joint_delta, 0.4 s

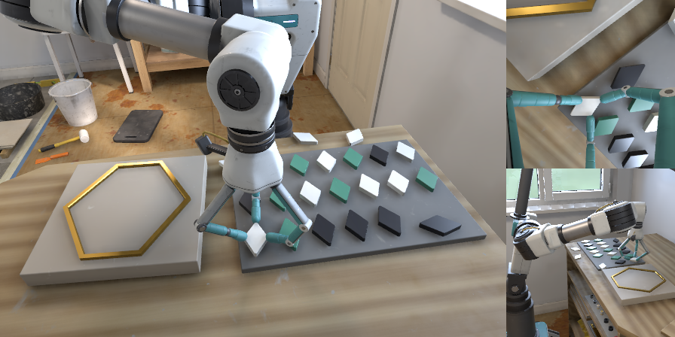R joints 130 30 -109 106 110 -80 -46, 625 -80 0, 0 -1 -100, -44 90 -1, 36, tips 0 -23 166, 22 12 167, -22 12 167. Torso joints 172. Base. Camera 994 -83 458, -77 1 -63, 5 100 -5

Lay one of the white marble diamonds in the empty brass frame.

R521548510525511473477485t500507497i488494494m512494494 B500500500
